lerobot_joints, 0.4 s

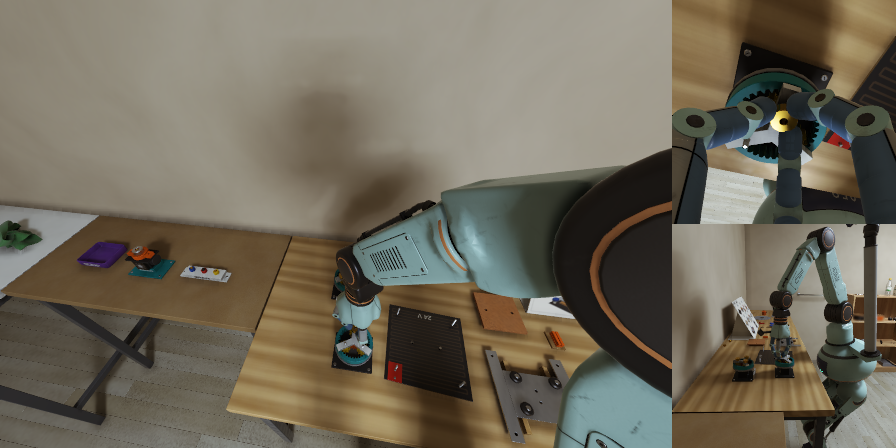R joints -26 10 125 -7 36 141, 319 163 91, 0 0 -100, -34 -94 0, 14, tips 0 -15 146, 14 3 146, -10 11 146. Torso joints 215. Base. Camera 59 210 669, 74 0 -68, 0 -100 0
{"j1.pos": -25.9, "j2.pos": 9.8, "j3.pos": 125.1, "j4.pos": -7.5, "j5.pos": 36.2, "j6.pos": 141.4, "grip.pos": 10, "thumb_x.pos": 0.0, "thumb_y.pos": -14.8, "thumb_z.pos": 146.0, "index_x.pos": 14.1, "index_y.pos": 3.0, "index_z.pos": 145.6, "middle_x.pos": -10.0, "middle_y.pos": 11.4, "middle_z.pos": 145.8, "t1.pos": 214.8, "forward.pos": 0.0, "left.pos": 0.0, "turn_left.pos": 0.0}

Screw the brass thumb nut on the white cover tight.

{"j1.pos": -25.8, "j2.pos": 9.7, "j3.pos": 125.2, "j4.pos": -7.4, "j5.pos": 36.3, "j6.pos": 152.0, "grip.pos": 0, "thumb_x.pos": 0.0, "thumb_y.pos": 4.1, "thumb_z.pos": 136.0, "index_x.pos": -12.1, "index_y.pos": 0.1, "index_z.pos": 132.0, "middle_x.pos": 7.1, "middle_y.pos": -12.2, "middle_z.pos": 129.9, "t1.pos": 214.8, "forward.pos": 0.0, "left.pos": 0.0, "turn_left.pos": 0.0}
